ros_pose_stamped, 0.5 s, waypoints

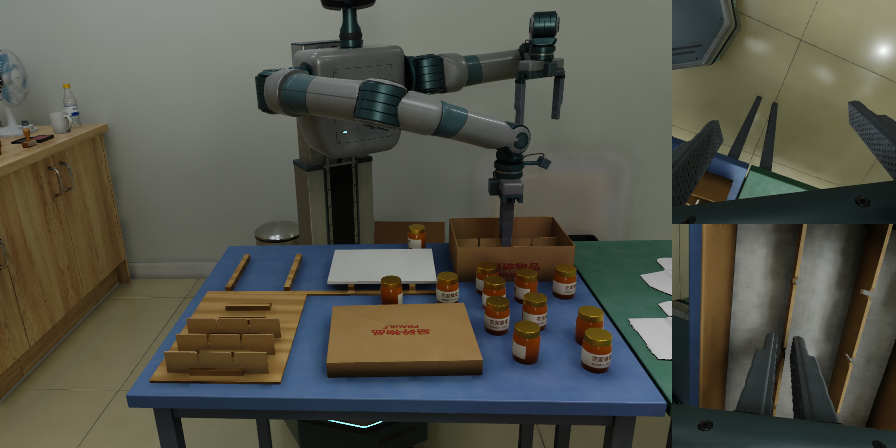R 539 171 45, 0 0 -100, 87 -50 0, 14. L 292 486 278, 0 0 -100, -2 100 0, 128. Base. Camera 1588 -747 603, -86 38 -35, 42 91 -5
right_pose: {position: {x: 0.5393, y: 0.1709, z: 0.0447}, orientation: {x: 0.866, y: 0.499, z: 0.000, w: 0.001}}
right_gripper: {position: 0.0142}
left_pose: {position: {x: 0.2921, y: 0.4857, z: 0.2784}, orientation: {x: 0.008, y: -1.000, z: 0.000, w: 0.000}}
left_gripper: {position: 0.1280}
base: {forward: 0.0000, left: 0.0000, turn_left: 0.000}

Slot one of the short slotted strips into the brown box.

right_pose: {position: {x: 0.5422, y: 0.1342, z: 0.1423}, orientation: {x: 0.867, y: 0.499, z: -0.001, w: 0.001}}
left_pose: {position: {x: 0.2919, y: 0.4859, z: 0.2784}, orientation: {x: 0.008, y: -1.000, z: 0.000, w: 0.001}}
base: {forward: 0.0000, left: 0.0001, turn_left: 0.000}
